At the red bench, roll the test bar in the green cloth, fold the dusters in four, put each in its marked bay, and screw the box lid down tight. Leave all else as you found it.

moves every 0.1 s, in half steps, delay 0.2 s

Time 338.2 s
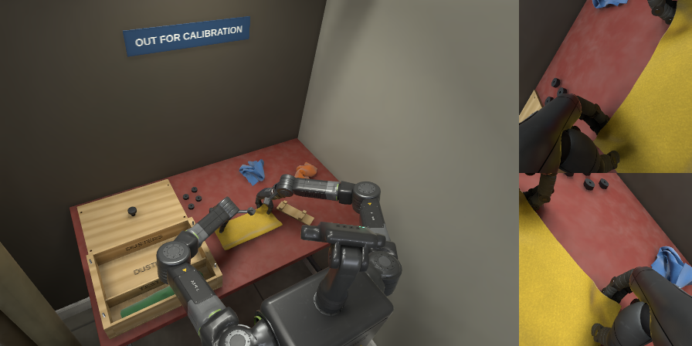C544 R532790489510599491427514567022t515528624i524566625m506565625r490541564l478539558e616718450 L485790463489598484519486403022t515472624i523434625m506434625r490459563l478461558e458722378

R495494504r500499501l500500501 L495494504r500501501e507492506
R494492507 L494492507r500501501
R492490512 L491488510
R491488515 L491488515
R488484518 L486486519
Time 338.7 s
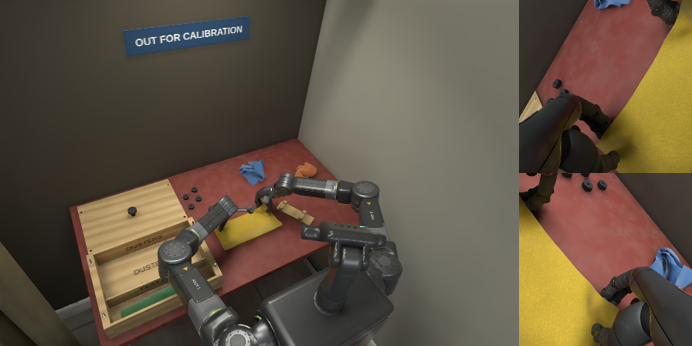C544 R531789491510599491427514567022t515528624i524566625m506565625r490540566l478539560e614718450 L484789464489598484519486403022t515472624i523435625m506435625r490460566l478461559e459721379

R486484519 L486484519
R486482519 L487480521
R486474519 L488474518
R488466518 L487468516
R502462514503500503500 L494466507501504497500
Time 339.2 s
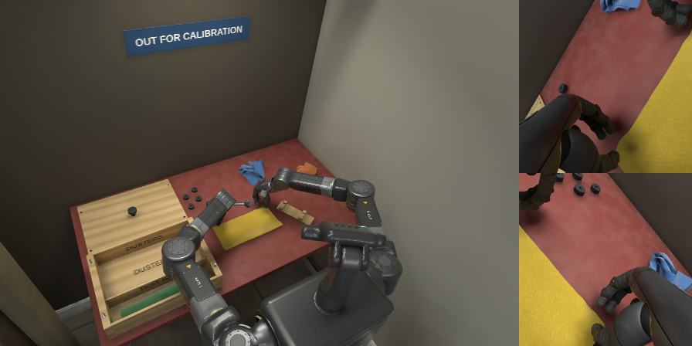C544 R528786496510599491427514567022t515528624i524566625m506565625r490540566l478539560e610717450 L481786470489598484519486403022t515472624i523435625m506435625r490460566l478461559e462720381

R523464512508502508500 L503468492504514494500
R540466512512504512500 L509468481508522492500
R545466509514502513500 L512470477510526492500
R543466510514502513500 L512470477508526492500
R544466512513502514500 L511472480507526491500e470492476
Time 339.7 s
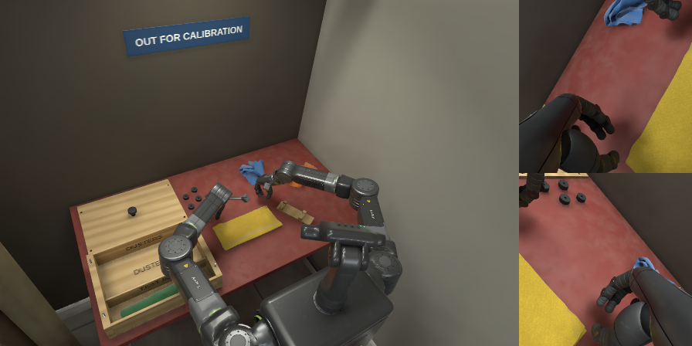C544 R531778501505600495427507568022t515528624i524566625m506565625r490540566l478539560e615715450 L481778471491599487510488401022t515472624i523435625m506435625r490460566l478461559e459717379

R542468513513504514500 L511472480507524491500
R544468512513504514500e558492482 L511474480507524491500
R543468510513502514500e555492481 L511472480507526491500
R543466510513502514500e552494480 L510472478507526491500
R534474508511502511500 L507478482506520493500
